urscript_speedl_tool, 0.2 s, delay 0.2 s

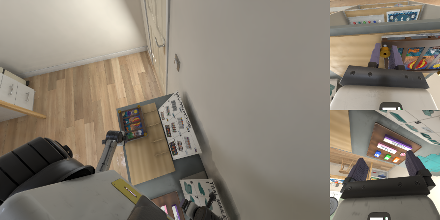R 127 719 -244, -17 98 -13, 79 6 -61, 94. L -304 906 114, 1 100 0, -5 0 100, 25. Base. Camera 1796, 0 93 36, 100 0 0

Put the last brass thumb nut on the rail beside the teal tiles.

speedl(in_tool([0.000, 0.000, 0.000, 0.00, 0.00, 0.00]), a=5) # right
rq_move(0) # right
speedl(in_tool([-0.002, -0.002, 0.003, 0.00, 0.00, 0.00]), a=5) # left
rq_move(254) # left
set_base([0.000, 0.000, 0.00])
